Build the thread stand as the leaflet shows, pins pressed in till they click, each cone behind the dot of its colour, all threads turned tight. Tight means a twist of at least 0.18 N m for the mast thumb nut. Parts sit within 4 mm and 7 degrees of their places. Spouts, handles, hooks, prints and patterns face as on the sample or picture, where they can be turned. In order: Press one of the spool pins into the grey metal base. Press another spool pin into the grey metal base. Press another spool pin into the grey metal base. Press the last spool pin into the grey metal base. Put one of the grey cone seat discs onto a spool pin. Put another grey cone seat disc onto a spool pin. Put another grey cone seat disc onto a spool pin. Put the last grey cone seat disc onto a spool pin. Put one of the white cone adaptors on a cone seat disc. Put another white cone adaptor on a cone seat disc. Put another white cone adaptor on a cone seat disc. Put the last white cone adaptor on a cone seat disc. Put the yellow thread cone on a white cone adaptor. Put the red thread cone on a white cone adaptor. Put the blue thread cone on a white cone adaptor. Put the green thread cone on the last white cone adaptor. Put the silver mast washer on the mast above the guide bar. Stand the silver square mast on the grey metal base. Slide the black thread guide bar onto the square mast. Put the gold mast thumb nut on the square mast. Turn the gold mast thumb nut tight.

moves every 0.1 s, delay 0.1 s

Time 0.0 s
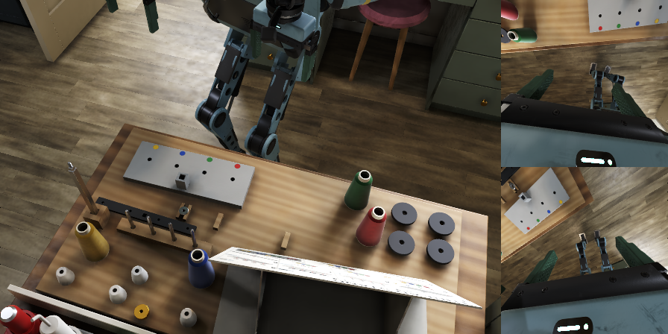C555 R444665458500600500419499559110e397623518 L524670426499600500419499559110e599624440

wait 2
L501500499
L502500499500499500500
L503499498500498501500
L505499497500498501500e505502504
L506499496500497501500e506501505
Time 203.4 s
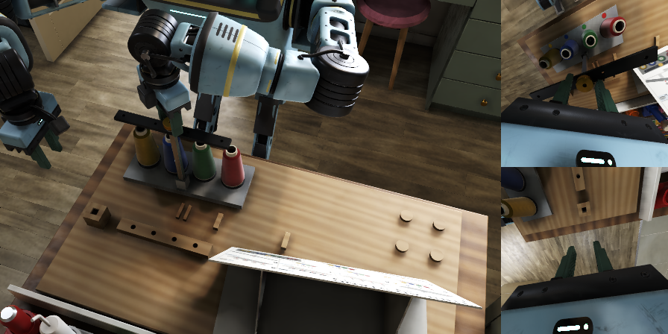C555 R409690384500600500472500404033e373650451 L466683399500600500572500430042e543643390

L500500499500447500500e504488503
L500500500500448500500
L500499501501447500500
L500500500501447500500e502491503
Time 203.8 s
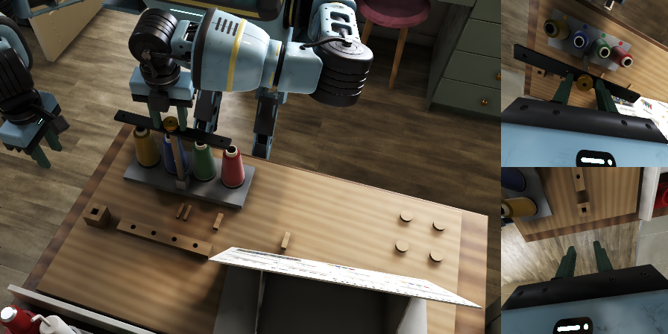C555 R409690384500600500472500404033e373649451 L466683399499600500600501503042e544639391

L500499499500447500500
L500500500501447500500e502489504
L500500501501448500500
L500500500501449500500
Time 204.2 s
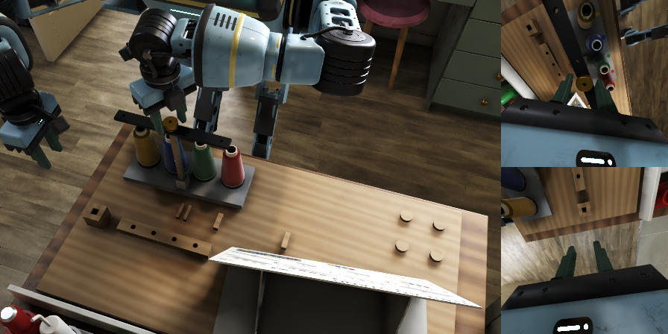C555 R409690384500600500472500404033e373649451 L466683399499600499567501574042e545634392

L500500500501449500500
L500500500501448500500
L500500500500447500500
L500500500501447500500e500487506
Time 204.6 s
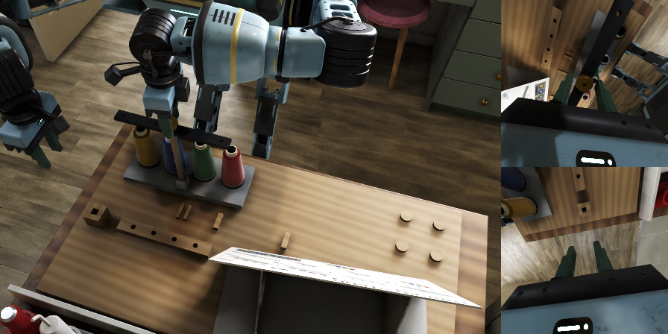C555 R409690383500600500472500404033e373649451 L466683399500600499495501600042e545631394

L500500500501447500500
L500499500501447500500
L500500500501447500500e499486507
L499500500501447500500
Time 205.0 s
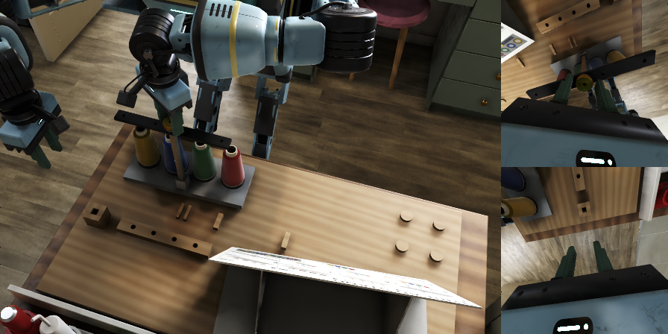C555 R409689383500600500472500404033e373649451 L466683399500600499424501565042e545625397

L500500500501447500500e499485509
L500500500501447500500
L500499500501448500500
L500499500501448500500e498485510
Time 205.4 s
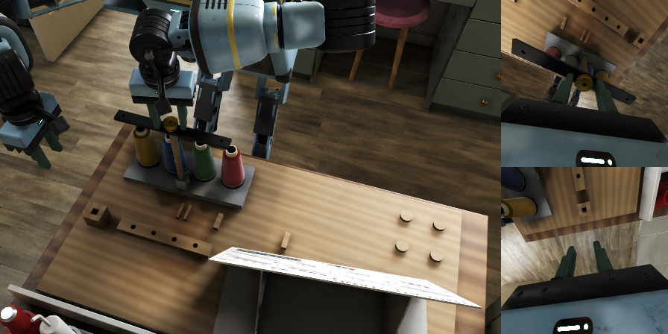C555 R409690384500600500472500404033e373649451 L466683399500600500400500490042e544619400

L500500500501447500500
L499500501500448500500e497483513
L500500501501448500500
L500499500501447500500e496484514
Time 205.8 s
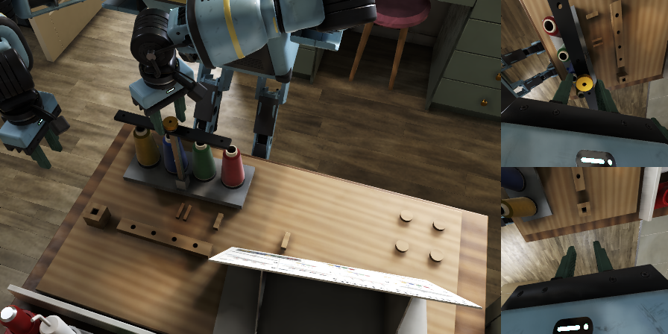C555 R409690384500600500472500404033e373649451 L466683399500600500437500422042e543612406

L500500499501460500500
L500500500500482500500
hold
hold
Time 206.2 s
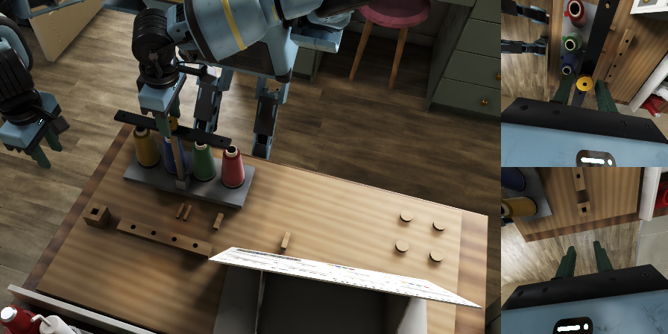C555 R409690383500600500472500404033e373649451 L466683399500600500470500405042e542609409

L500500500500501500460
hold
hold
hold
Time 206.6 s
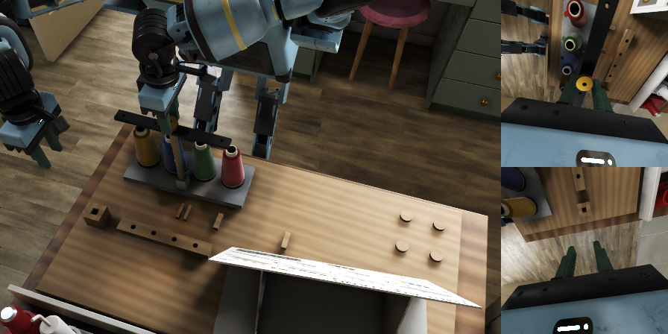C555 R409690383500600500472500404033e373649451 L466683399500600500469500405029e542609408

hold
L500500500500514500500e504512489
L500500500500536500500e508529476
L500500499499549500500
L500500499499552501500
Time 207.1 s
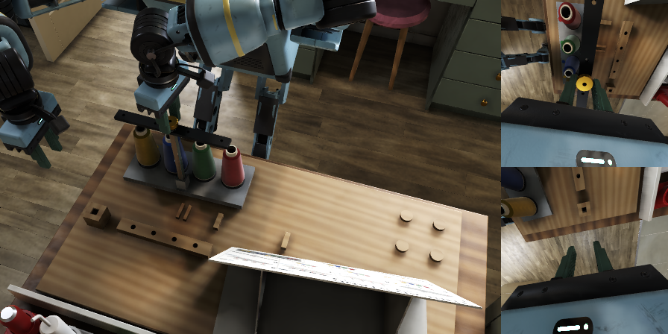C555 R409690383500600500472500404033e373650451 L466683399501600500438500422029e544618401

L500500500499554501500
L500500500499553501500e502514491
L499501500499553501500
L499501500499553501500e501512493
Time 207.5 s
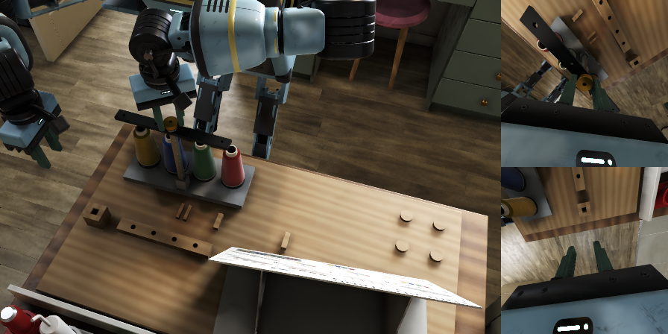C555 R409689383500600500472500404033e373649451 L466683399501600500400501491029e544625397

L499501499499554501500
L500501499500553501500
L500501500500553501500e501513494
L500501500500553501500
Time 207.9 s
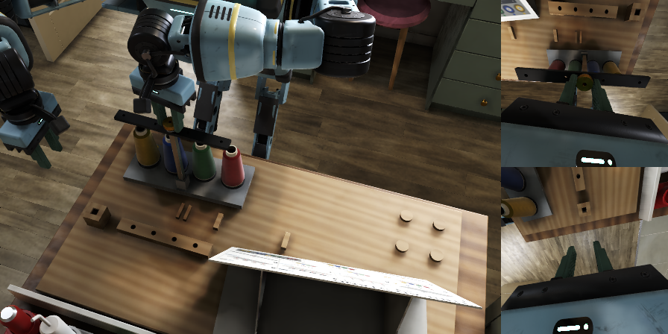C555 R409690383500600500472500404033e373650451 L466683399501600500425501566029e544631394

L499501500500552501500e500509496
L499501500500552501500e500504498
L500501501499552501500
L500501501499552501500
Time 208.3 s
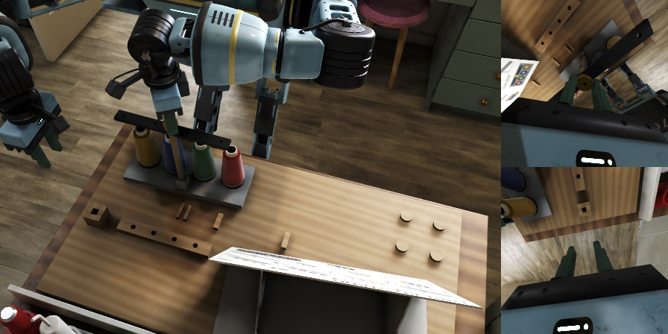C555 R409689383500600500472500404033e373649451 L466683399500600500495500600029e544634392

L500501500500552500500e499511496
L499501499500553500500
L499501500499554500500e499509497
L500501500499553501500
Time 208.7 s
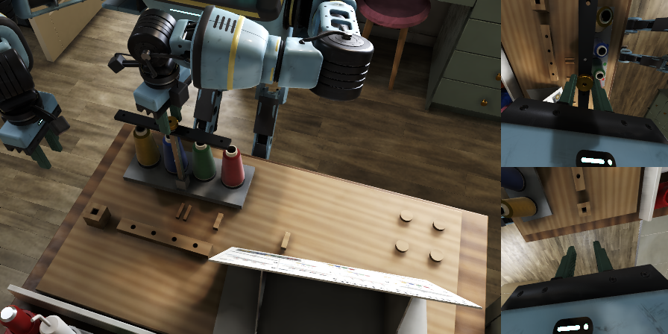C555 R409690384500600500472500404033e373649451 L466683399501600500568499573029e543639391

L500501500499553501500
L500501499499553501500e499510497
L499501499499553501500
L499501500499553501500e499508498
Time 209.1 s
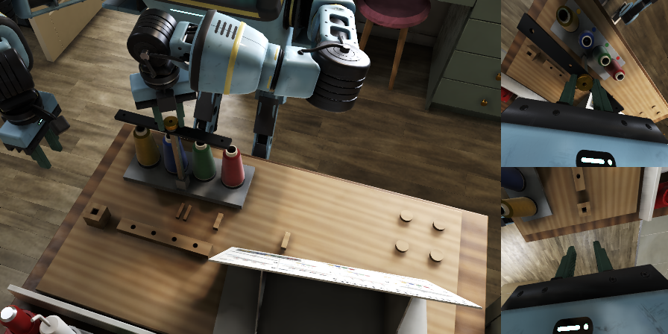C555 R409689383500600500472500404033e373649451 L466683399501600500600499501029e542643389

L499501500500553501500
L499501500500554501500
L500501500500553501500e502499500
L500501501500554501500e505494501
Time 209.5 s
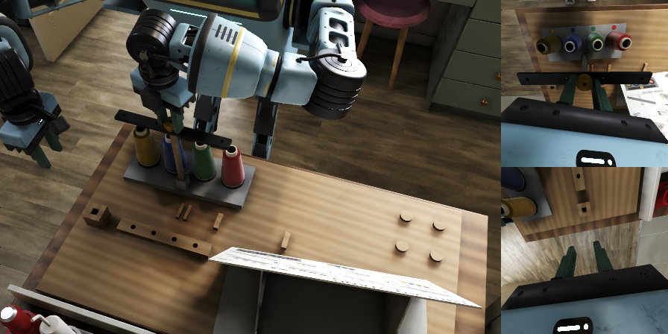C555 R409690383500600500472500404033e373649451 L466683399501600500569499428029e542645389

L500501501500541501512
L499501500500519501500
hold
hold
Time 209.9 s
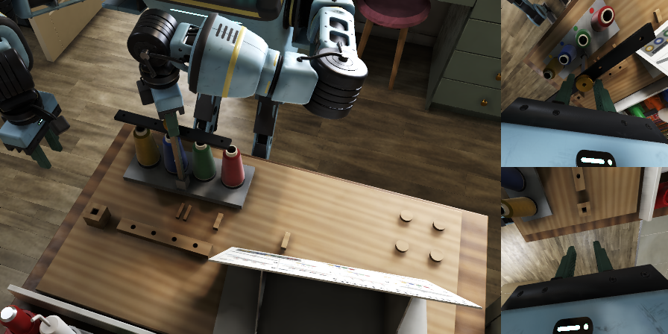C555 R409690383500600500472500404033e373649451 L466683399500600499529500404041e542646389

L501500500500488500500
L500500500501468500500e501492502
L500500500501454500500
L500499500500450500500
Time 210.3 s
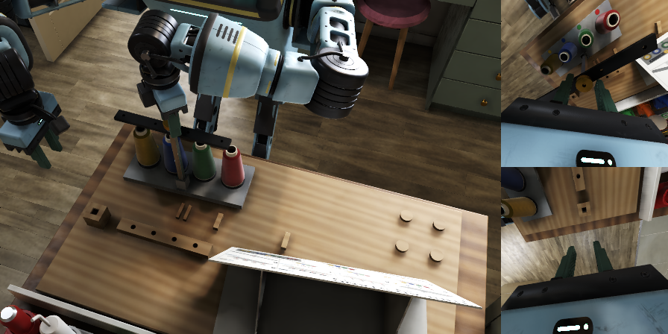C555 R409690383500600500472500404033e373650451 L466683399500600500557500418041e543643389

L500499500500449500500e503492502
L500500500501449500500
L500500500501449500500e501490503
L500500500501449500500
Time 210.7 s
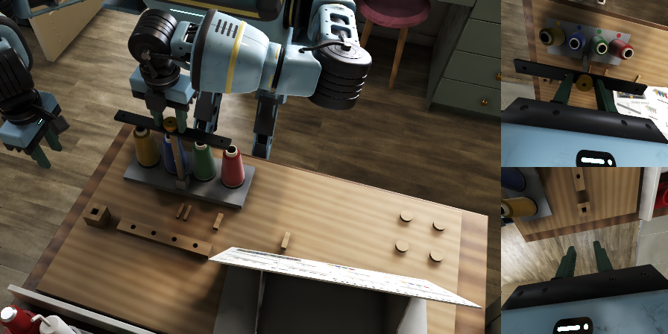C555 R409690383500600500472500404033e373649451 L466683399500600500600500492041e544640390

L500500500500449499500e501488504
L500500500500449499500
L500499500501449500500e503489504
L500500500501449500500
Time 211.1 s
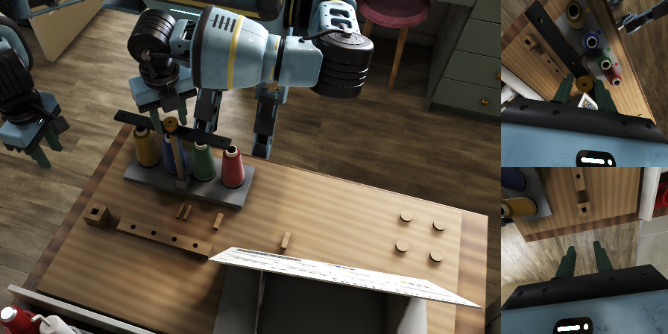C555 R409689384500600500472500404033e373649451 L466683399500600500583500556041e544635392

L500500500500449500500e501488505
L499500501500450500500
L500499500501449500500e501487506
L500500500501449500500
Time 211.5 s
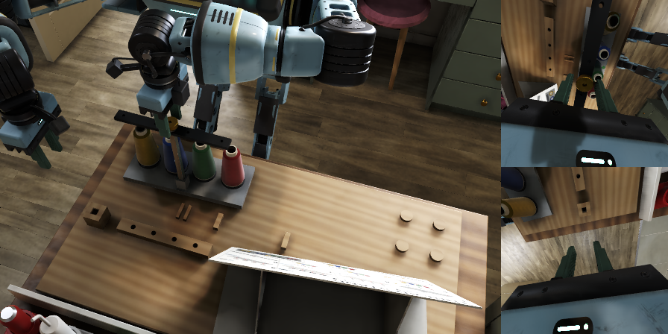C555 R409690384500600500472500404033e373650451 L466683399500600500520500598041e545630394

L500500500501449500500
L500500500501450500500e500486507
L500500500501449500500
L500499500500449500500
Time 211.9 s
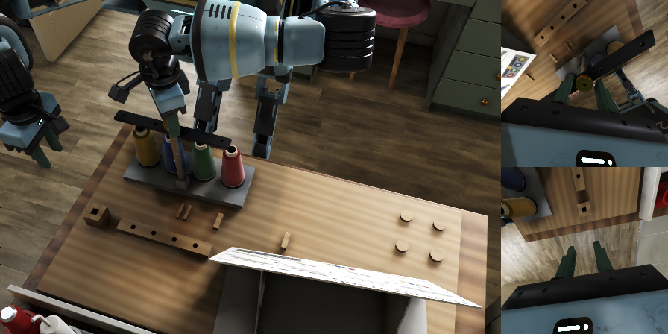C555 R409689383500600500472500404033e373649451 L466683399500600500437500578041e545624397

L500500500501449500500e499487508
L500500500501449500500
L500500500501450500500e498485510
L500500501501449500500e498489508
